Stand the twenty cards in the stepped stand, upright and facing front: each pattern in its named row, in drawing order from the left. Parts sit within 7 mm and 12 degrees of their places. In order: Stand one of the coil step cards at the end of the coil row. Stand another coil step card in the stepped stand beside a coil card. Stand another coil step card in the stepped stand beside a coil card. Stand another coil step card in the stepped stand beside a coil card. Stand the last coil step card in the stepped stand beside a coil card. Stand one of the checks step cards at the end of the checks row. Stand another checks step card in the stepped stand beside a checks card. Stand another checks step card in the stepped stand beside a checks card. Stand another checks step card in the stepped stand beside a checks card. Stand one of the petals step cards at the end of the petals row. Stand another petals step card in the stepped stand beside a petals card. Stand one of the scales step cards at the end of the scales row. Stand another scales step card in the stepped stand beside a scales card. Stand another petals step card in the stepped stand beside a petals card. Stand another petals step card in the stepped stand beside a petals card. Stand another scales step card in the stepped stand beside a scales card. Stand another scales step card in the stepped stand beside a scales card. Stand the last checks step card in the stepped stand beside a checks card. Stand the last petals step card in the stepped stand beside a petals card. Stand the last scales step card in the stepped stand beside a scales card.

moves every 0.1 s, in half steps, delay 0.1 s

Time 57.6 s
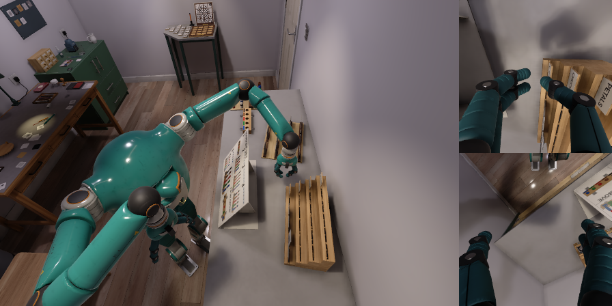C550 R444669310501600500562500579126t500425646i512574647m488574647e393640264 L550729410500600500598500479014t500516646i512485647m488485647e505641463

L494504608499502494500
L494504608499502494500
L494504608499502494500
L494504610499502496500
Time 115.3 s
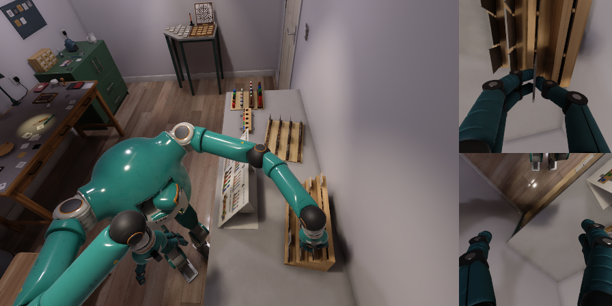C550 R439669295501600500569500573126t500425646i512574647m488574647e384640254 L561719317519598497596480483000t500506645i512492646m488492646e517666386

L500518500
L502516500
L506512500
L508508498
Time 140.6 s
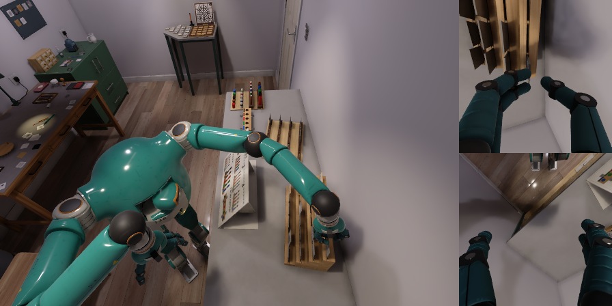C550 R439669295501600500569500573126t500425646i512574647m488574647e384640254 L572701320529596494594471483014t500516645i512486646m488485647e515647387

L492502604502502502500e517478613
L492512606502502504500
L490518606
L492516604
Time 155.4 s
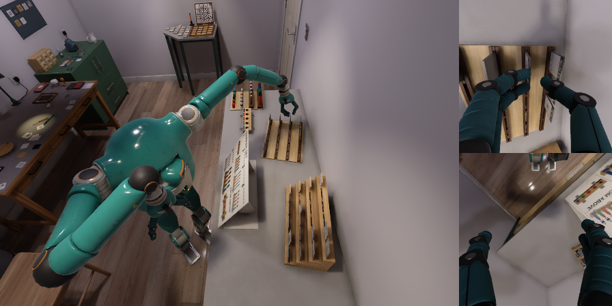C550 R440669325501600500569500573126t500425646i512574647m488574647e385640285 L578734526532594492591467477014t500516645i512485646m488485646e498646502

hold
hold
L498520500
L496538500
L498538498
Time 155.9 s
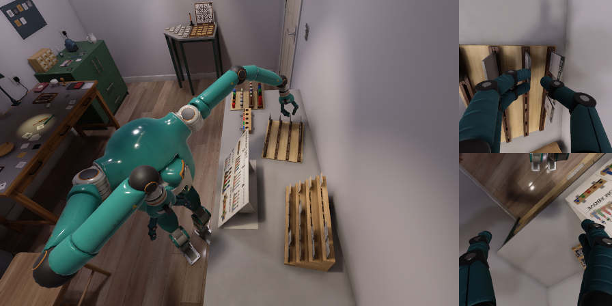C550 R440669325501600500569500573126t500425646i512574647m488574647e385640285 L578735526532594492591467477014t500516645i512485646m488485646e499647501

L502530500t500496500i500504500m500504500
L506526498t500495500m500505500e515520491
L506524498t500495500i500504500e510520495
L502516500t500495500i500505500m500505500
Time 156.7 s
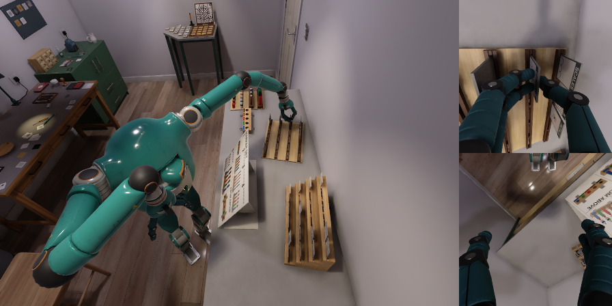C550 R440669325501600500569500573126t500425646i512574647m488574647e385640285 L578745526532594492591467477001t500509646i512491647m488491647e503652498

L498486500t500478487i500517491m500517491
L496468498t500472481i500522488m500523487
L497450488t500473482
L498442472t500474483i500522488
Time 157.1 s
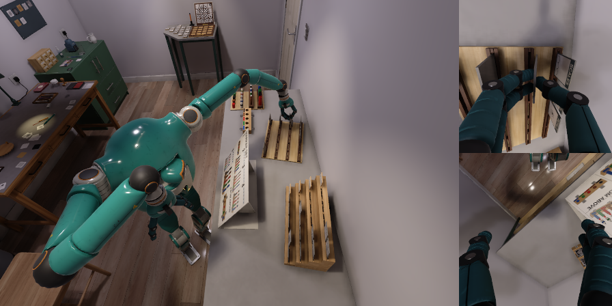C550 R440669325501600500569500573126t500425646i512574647m488574647e385640285 L578740525532594492591467477000t500506644i512492646m488493646e501650499

L495448444500498502500t500475484
L493458415e461462520
L493466399e471468510
L492474393e480476507
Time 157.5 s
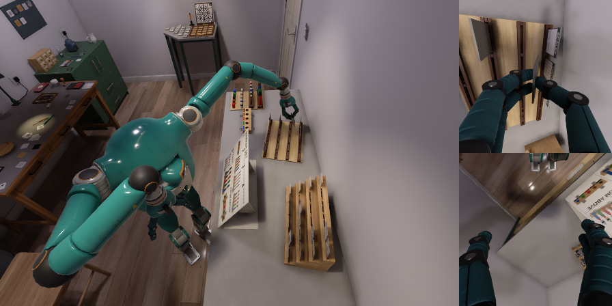C550 R440669325501600500569500573126t500425646i512574647m488574647e385640285 L577730512532595493592468478000t500506644i512492646m488493646e493642505

L494476390
L494478394
L492484393500498502500
L494484392
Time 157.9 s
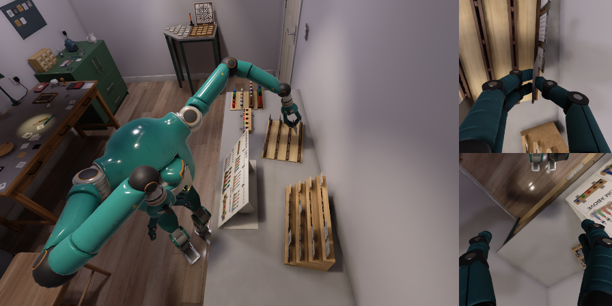C550 R440669325501600500569500573126t500425646i512574647m488574647e385640285 L575725488532594493592467477000t500506644i512492646m488493646e490638506

L494482392
L492482393500498502500
L492484393
L492484393
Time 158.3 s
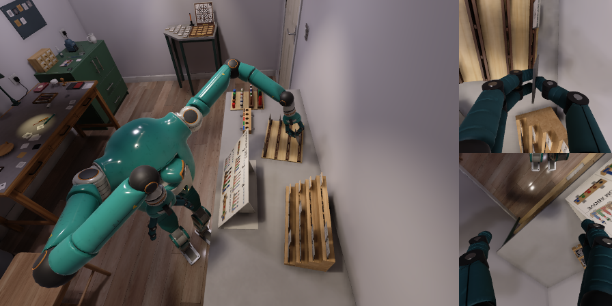C550 R440669325501600500569500573126t500425646i512574647m488574647e385640285 L573721464531595493592468479000t500506644i512492646m488493646e493638503

L492482391498498502500
L494482392
L494482394t500475485i500523488m500523487
L492480393500500502500
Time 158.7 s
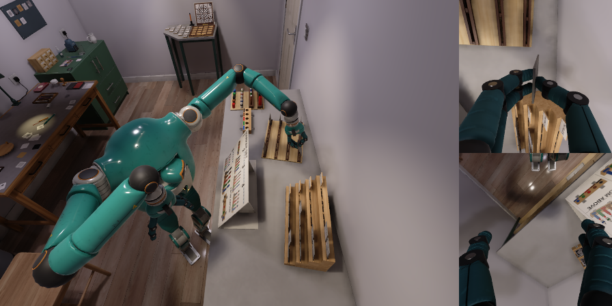C550 R440669325501600500569500573126t500425646i512574647m488574647e385640285 L572717440530595493593469480000t500506644i512492646m488493646e501643497

L492478393e547518444
L494478394500498500500
L494476394500498500500
L492482393
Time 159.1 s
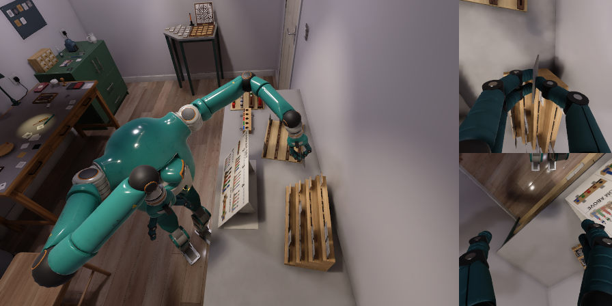C550 R440669325501600500569500573126t500425646i512574647m488574647e385640285 L570712417530595493593469480000t500506644i512493646m488493646e511647486

L494480394
L492482391500498500500
L492486391
L492494391
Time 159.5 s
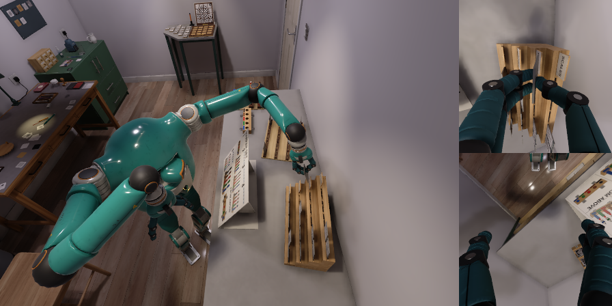C550 R440669325501600500569500573126t500425646i512574647m488574647e385640285 L568708393530595494593470481000t500506644i512493646m488493646e519651468

L494498392500500502500e515506399
L494502392
L492506391500498500500
L492512393
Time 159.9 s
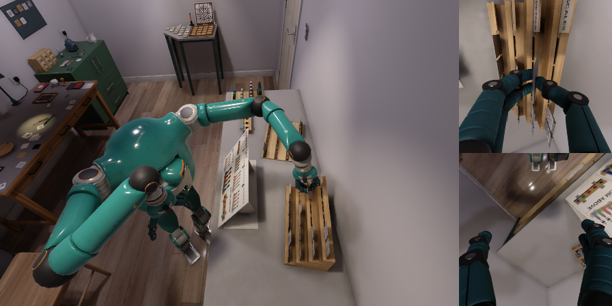C550 R440669325501600500569500573126t500425646i512574647m488574647e385640285 L567708369528596494594471482000t500506644i512493646m488493646e523653446

L493524401
L494534418
L497538448
L499536478
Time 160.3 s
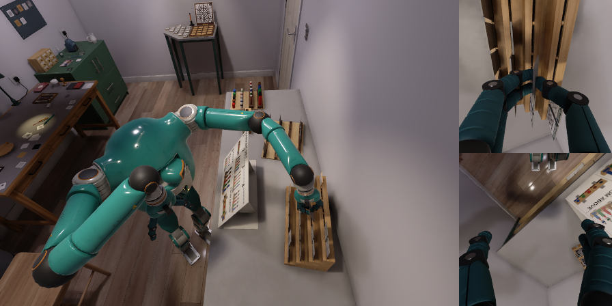C550 R440669325501600500569500573126t500425646i512574647m488574647e385640285 L565714349529596495594471482000t500506644i512493646m488493646e520657424

L500522496
hold
hold
hold
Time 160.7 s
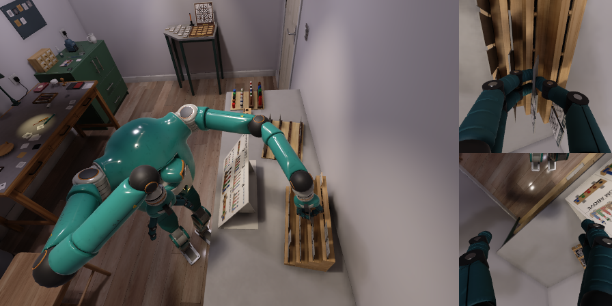C550 R440669325501600500569500573126t500425646i512574647m488574647e385640285 L565717348529596494594470482000t500506644i512493646m488493646e519660421

L500508500502500504500
L500514502502500508500t500476485i500523487m500524486
L500518500502500506500
L500516500
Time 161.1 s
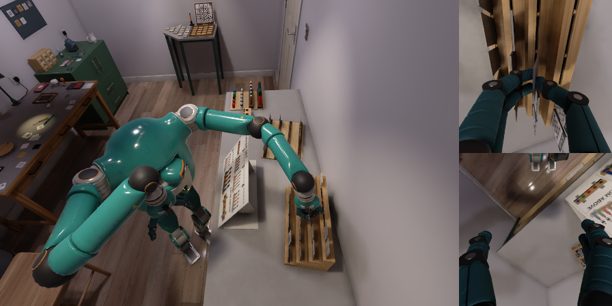C550 R440669325501600500569500573126t500425646i512574647m488574647e385640285 L565719348526597495595474482000t500506644i512493646m488493646e519661420

L500518500
L504516500
L508510498
L514504497
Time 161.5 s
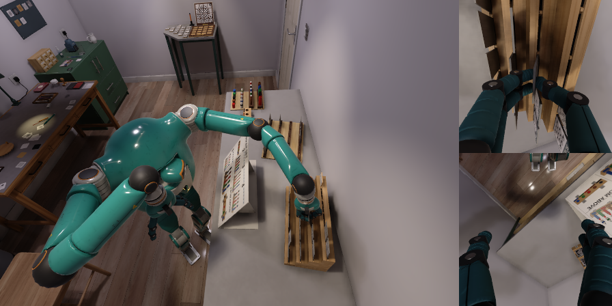C550 R440669325501600500569500573126t500425646i512574647m488574647e385640285 L565723348525597496595474482000t500506644i512493646m488493646e519662419

L518506497
L516508497
L512506499500498500500
hold
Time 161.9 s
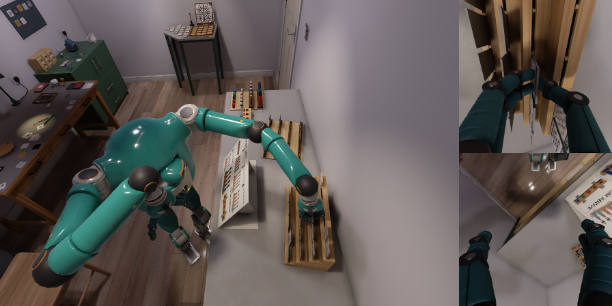C550 R440669325501600500569500573126t500425646i512574647m488574647e385640285 L568724348525597496595475482000t500507644i512493645m488493646e518664416

hold
hold
L502504500t500487494i500512495m500512495
Lt500499500i500501500m500501500
Lt500501500i500498500m500499500
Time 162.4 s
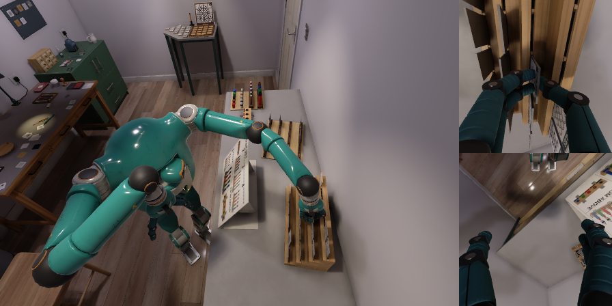C550 R440669325501600500569500573126t500425646i512574647m488574647e385640285 L568724348525597496595475482000t500508645i512493645m488493646e517664415

Lt500502499i500497500m500497500
L500502500t500503499i500496500m500496500
L500492500t500505499i500494500m500494500
L498476500t500505500
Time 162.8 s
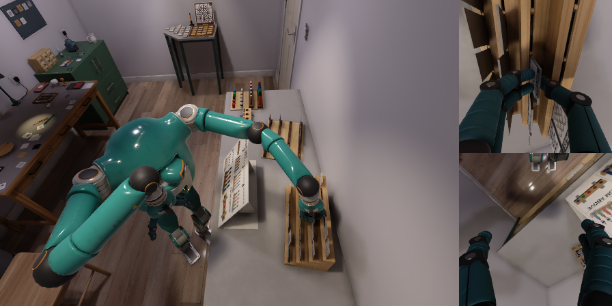C550 R440670325501600500569500573126t500425646i512574647m488574647e385640285 L569725348525597496595475483003t500511645i512490646m488490646e518664415

L498462500i500497501
L501450510t500502501i500498501
L503446526
L507458556500502502500
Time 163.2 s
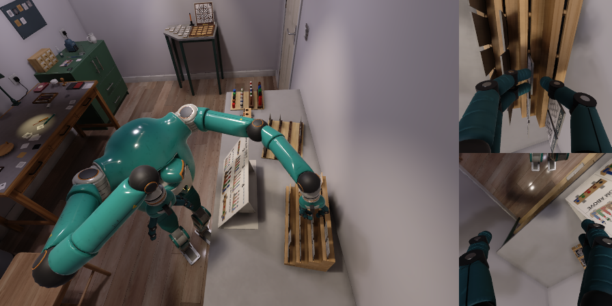C550 R440669325501600500569500573126t500425646i512574647m488574647e385640285 L569717348525597496595474483013t500516645i512486646m488486646e518660417

L509478585
L512494603m500499501
L512502607500500502500
L512508609502502504500
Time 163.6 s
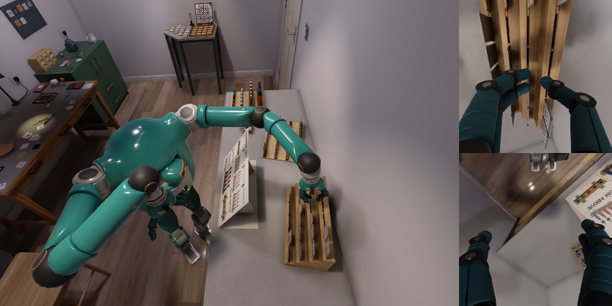C550 R440669325501600500569500573126t500425646i512574647m488574647e385640285 L571711365525597496595475482014t500516645i512485647m488485646e522656434

L512510607
L512512607
L512514609500502504500
L512518609
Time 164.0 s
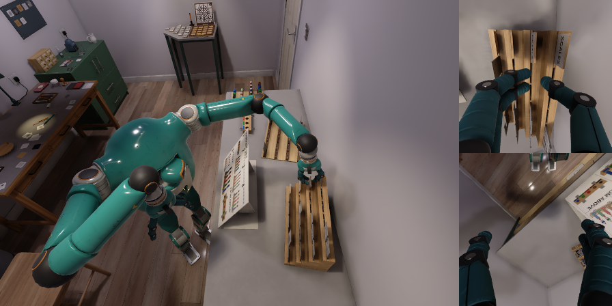C550 R440669325501600500569500573126t500425646i512574647m488574647e385640285 L573713388523597496595477481014t500516646i512485647m488485647e522655456

L512520607502502504500
L512520607
L512518605500502502500
L512518607500502504500
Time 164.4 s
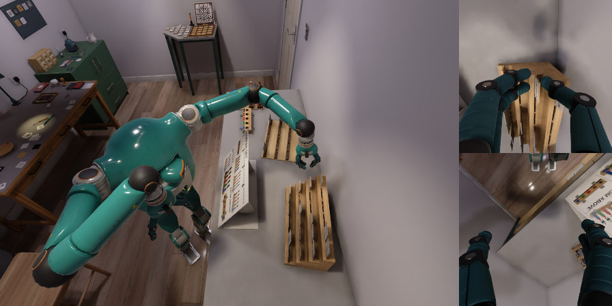C550 R440669325501600500569500573126t500425646i512574647m488574647e385640285 L576717412521598496596479479014t500516646i512485647m488485647e518654473

L514518607
L514518607502502502500
L512518607502502502500
L512516607500502504500
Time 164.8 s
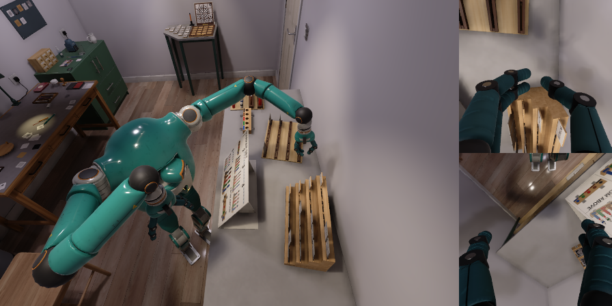C550 R440669325501600500569500573126t500425646i512574647m488574647e385640285 L579721436518598496596481478014t500516646i512485647m488485647e512651486

L514516609
L514516607
L512516607502502502500
L512518607
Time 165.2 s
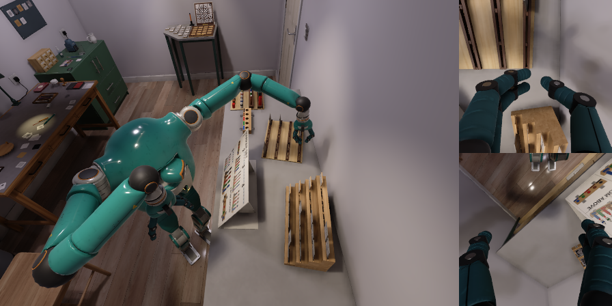C550 R440669325501600500569500573126t500425646i512574647m488574647e385640285 L582725459516599496596483477014t500516646i512485647m488485647e506649493

L512524605
L513534597
L510542583502500502500
L507542554
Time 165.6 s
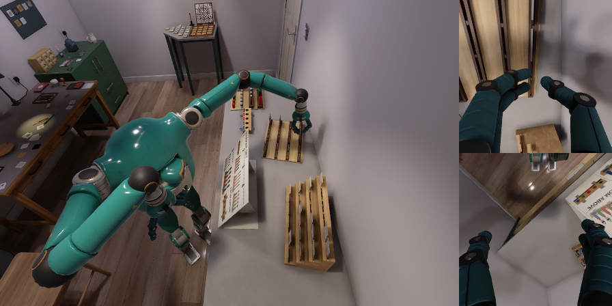C550 R440669325501600500569500573126t500425646i512574647m488574647e385640285 L585730482515599496596484476014t500516646i512485647m488485647e505650495

L503536526e508512492
L502520508
hold
hold
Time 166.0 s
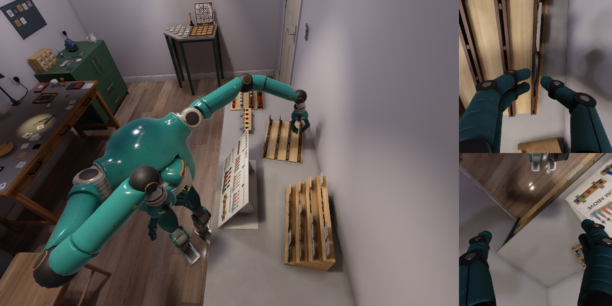C550 R440670325501600500569500573126t500425646i512574647m488574647e385640285 L586737490514599497596486476014t500516646i512485647m488485647e507653494

hold
L502520500
L504538498t500496500i500504500m500505500
L504540498t500495500i500505500m500506500
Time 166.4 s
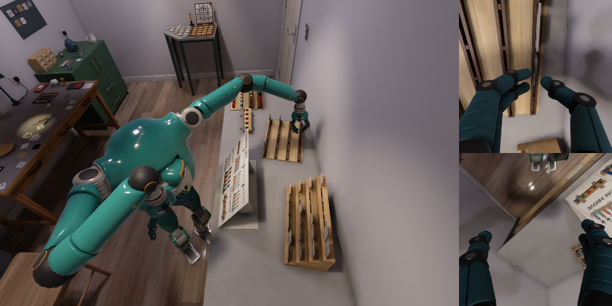C550 R440669325501600500569500573126t500425646i512574647m488574647e385640285 L586739490514599497596485476014t500516646i512485647m488485647e507654494

L506528500t500495500i500505500m500506500
L504514500t500495500i500505500m500506500
Lt500495500i500505500m500506500
Lt500495500i500505500m500505499
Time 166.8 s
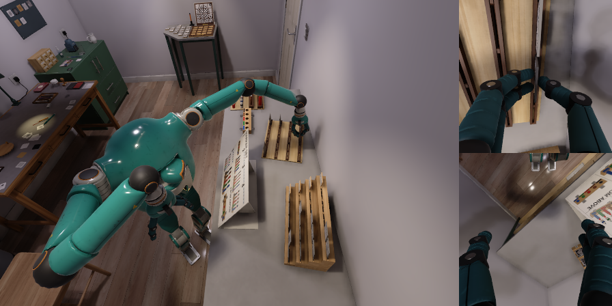C550 R440669325501600500569500573126t500425646i512574647m488574647e385640285 L587745490514599497596486476003t500511646i512490647m488491647e509658492

Lt500495497i500504498m500505497
L500498500t500484491i500512494m500513493
L498486500t500474483i500519489m500521488
L496468498498502500500t500472482i500521488m500522488
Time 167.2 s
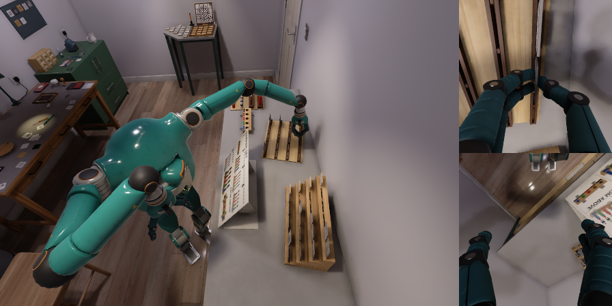C550 R440669325501600500569500573126t500425646i512574647m488574647e385640285 L587745490514599497596485476000t500509645i512493646m488493647e509658492

L497448490i500521488m500523488
L495436478500500500500
L493440448
L488452419
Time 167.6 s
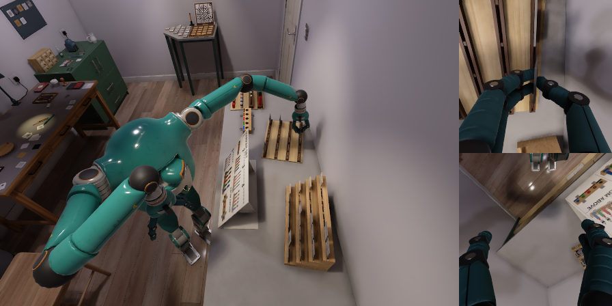C550 R440669325501600500569500573126t500425646i512574647m488574647e385640285 L586735487515599496596485475000t500507644i512494646m488494646e506652494

L487460401
L488464397500498500500
L488468395
L488468395498498500500
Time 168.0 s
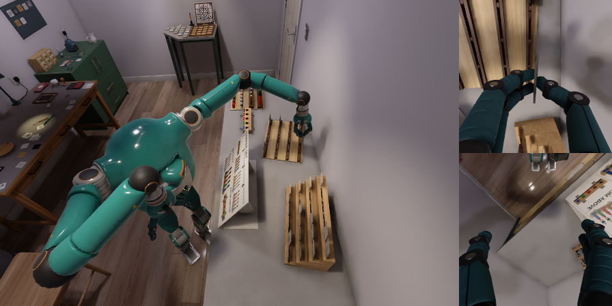C550 R440669325501600500569500573126t500425646i512574647m488574647e385640285 L583725468515599497596485476000t500507644i512494646m488494646e506649493

L486468397
L486468397
L488466397500498500500
L488466395e524502457
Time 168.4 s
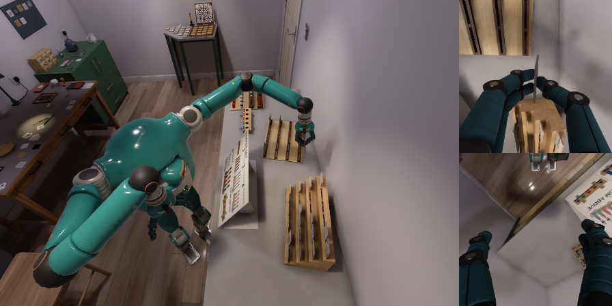C550 R440669325501600500569500573126t500425646i512574647m488574647e385640285 L580718445515599496596484477000t500507644i512494646m488494646e510649488

L486466395
L488466397500498500500
L488468397
L488472395498498500500
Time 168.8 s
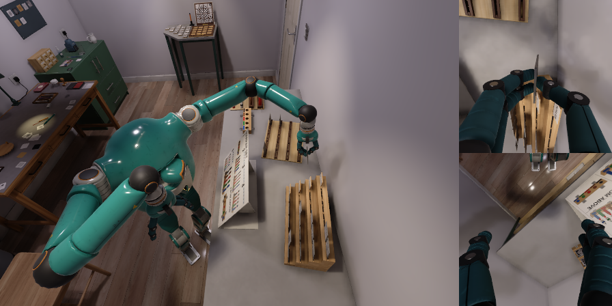C550 R440669325501600500569500573126t500425646i512574647m488574647e385640285 L577710422516599497596484478000t500507644i512494646m488494646e516650478

L486480393
L486486393500500498500
L488494393500500498500
L488502391498498498500
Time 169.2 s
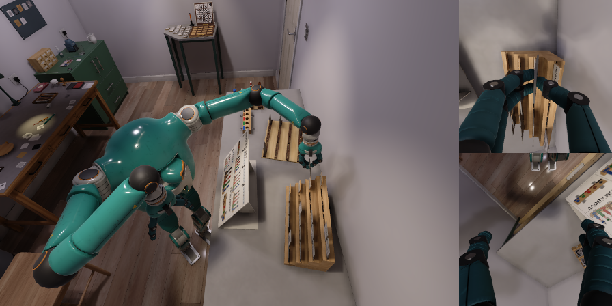C550 R440669325501600500569500573126t500425646i512574647m488574647e385640285 L574705399516599496596483479000t500507644i512494646m488494646e521652462

L486512391
L486520393
L489532403
L490542417
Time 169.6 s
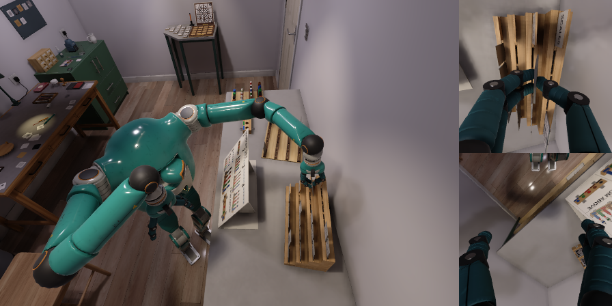C550 R440669325501600500569500573126t500425646i512574647m488574647e385640285 L571708375517598496596482480000t500507644i512494646m488494646e523655442

L495542448500498500500
L497536478
L500522496
L500508500
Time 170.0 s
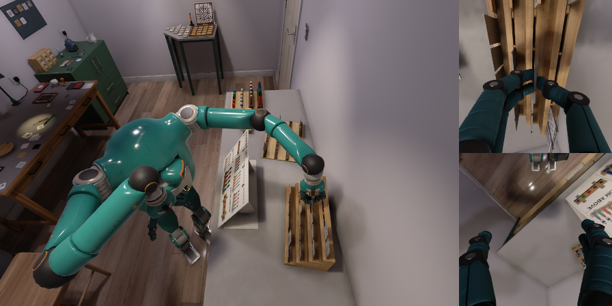C550 R440669325501600500569500573126t500425646i512574647m488574647e385640285 L570716363517598496597483481000t500507644i512494646m488494646e522660430

hold
hold
L496506502502500500500
L494512504504500500500
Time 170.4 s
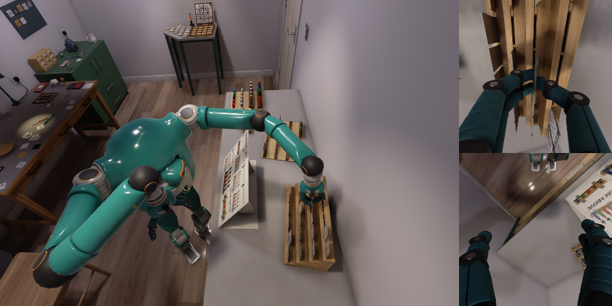C550 R440669325501600500569500573126t500425646i512574647m488574647e385640285 L570717363517598496597482481000t500507644i512494646m488494646e522660430

L496516504
L498516502
L500516500
L500516500
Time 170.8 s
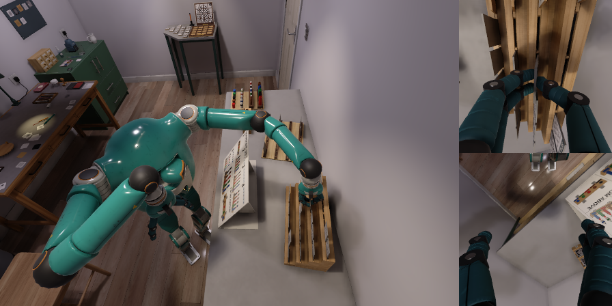C550 R440669325501600500569500573126t500425646i512574647m488574647e385640285 L569721363517599498597483481000t500507644i512494646m488494646e522661430

L504512498
L508508498
L510508499
L510510499t500474484
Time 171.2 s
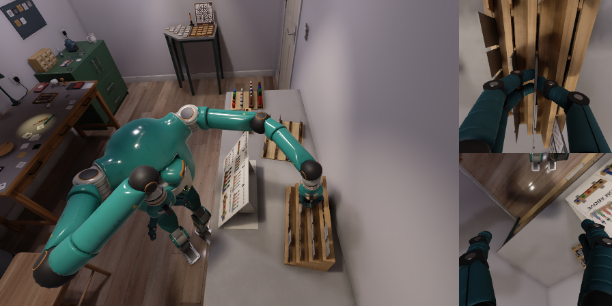C550 R440669325501600500569500573126t500425646i512574647m488574647e385640285 L570723363517599498597483481000t500507644i512494646m488494646e522663429

hold
L504502500
L502502500
hold
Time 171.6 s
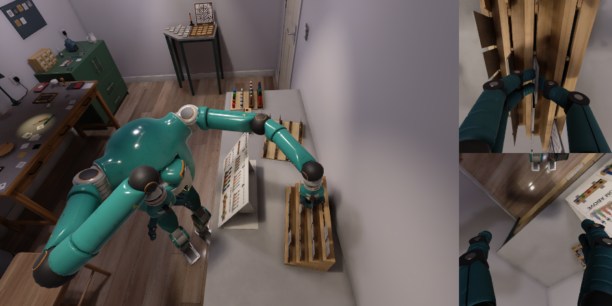C550 R440669325501600500569500573126t500425646i512574647m488574647e385640285 L571724363517599498597483481000t500508644i512494646m488494646e522663428

Lt500480489i500516492m500517492
L502504500t500493497i500506498m500506498
Lt500501500i500499500m500499500
Lt500502500i500498500m500498500
Lt500502499i500496500m500496500
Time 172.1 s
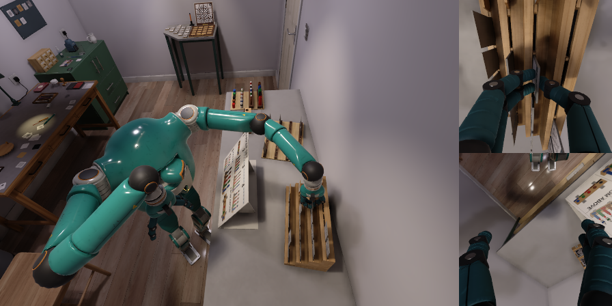C550 R440669325501600500569500573126t500425646i512574647m488574647e385640285 L571724363517599498597483481000t500510645i512493646m488493647e522663428

L500500500t500503499i500496500m500496500
L500490500t500506500i500494500m500493500
L498476500t500504501
L498464502t500503501m500496500
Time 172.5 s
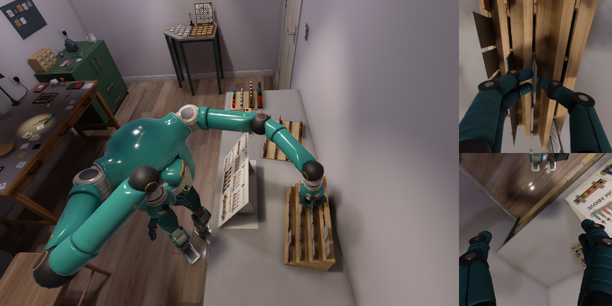C550 R440669325501600500569500573126t500425646i512574647m488574647e385640285 L571723363517599498597483481009t500514645i512488646m488488646e522663428

L499450512
L498442528i500499501e503464526
L497458558e507468560
L495478586500500502500
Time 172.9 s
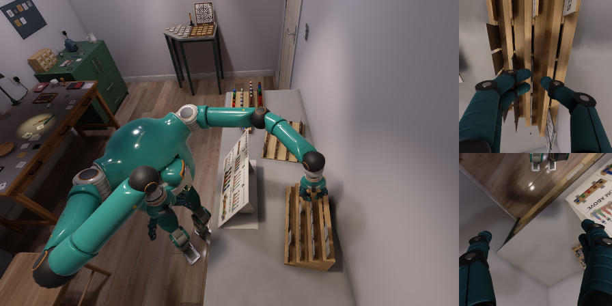C550 R440669325501600500569500573126t500425646i512574647m488574647e385640285 L571712367517598498597482481014t500516645i512485646m488485647e522658431

L494498604
L494498606
L492506610
L492508608500502500500
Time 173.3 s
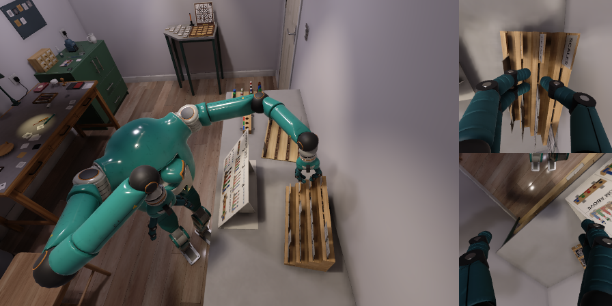C550 R440669325501600500569500573126t500425646i512574647m488574647e385640285 L570711390517599498597483481014t500516645i512485647m488485647e523654453

L494510608
L494512608
L494514608
L494516608502502502500
